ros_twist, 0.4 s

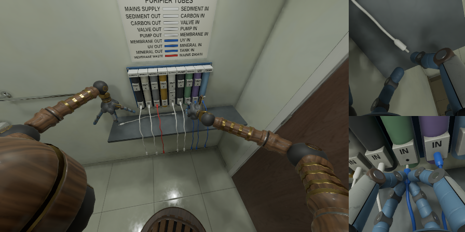R 844 94 991, 79 48 -38, -4 -58 -81, 8, tips 0 -14 179, 16 1 179, 0 14 179, -13 1 179. L 624 641 924, 0 0 -100, -75 -66 0, 25, tips 0 22 179, 146 0 158, -1 -22 179, -146 0 158. Base. Head 15 44. Camera 116 25 1586, 69 19 -70, 26 -97 0

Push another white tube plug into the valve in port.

right_twist: {linear: {x: 0.013, y: 0.004, z: 0.003}, angular: {x: 0.00, y: 0.00, z: -0.01}}
right_gripper: {position: 0.000}
right_thumb: {thumb_x: 0.000, thumb_y: 0.000, thumb_z: 0.000}
right_index: {index_x: 0.000, index_y: 0.000, index_z: 0.000}
right_middle: {middle_x: 0.000, middle_y: 0.000, middle_z: 0.000}
right_ring: {ring_x: 0.000, ring_y: 0.000, ring_z: 0.000}
left_twist: {linear: {x: 0.006, y: -0.006, z: -0.039}, angular: {x: 0.00, y: 0.00, z: 0.02}}
left_gripper: {position: 0.025}
left_thumb: {thumb_x: 0.000, thumb_y: 0.000, thumb_z: 0.000}
left_index: {index_x: 0.000, index_y: 0.000, index_z: 0.000}
left_middle: {middle_x: 0.000, middle_y: 0.000, middle_z: 0.000}
left_ring: {ring_x: 0.000, ring_y: 0.000, ring_z: 0.000}
cmd_vel: {linear: {x: 0.000, y: 0.000}, angular: {z: 0.000}}
head: {pan: 0.00, tilt: 0.00}
